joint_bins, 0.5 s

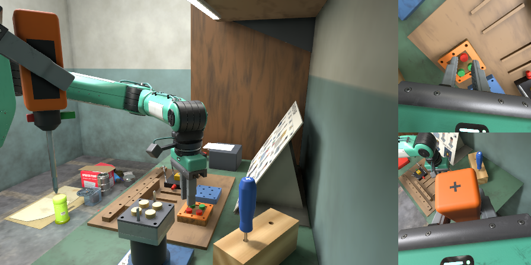R joints 120 74 -98 127 -84 51 -163, 537 -241 374, 59 52 -62, 66 -75 0, 42. L joints 77 17 -82 78 76 -92 -89, 660 44 68, 0 1 -100, -53 85 1, 24. Torso joints 641. Base. Camera 736 -549 387, -8 97 -24, 100 8 1

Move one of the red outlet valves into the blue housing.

128 128 128 128 128 128 128 74 124 127 126 125 124 132 127 56 128 128 128 128
